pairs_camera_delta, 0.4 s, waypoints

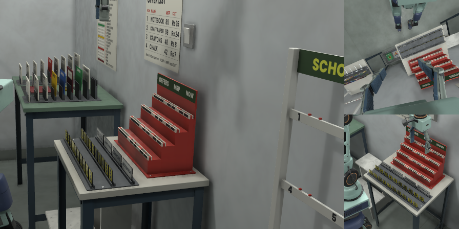R -205 -290 1341, -5 97 24, -25 -25 94, 105. Base. Camera 572, 5 -97 -24

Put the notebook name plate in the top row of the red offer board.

position x=+16 y=+66 z=+27 rotation rx=+0.9 ry=-16.4 rz=-3.9 grip=-69 | base forward=+0 left=+0 turn_left=+0.0
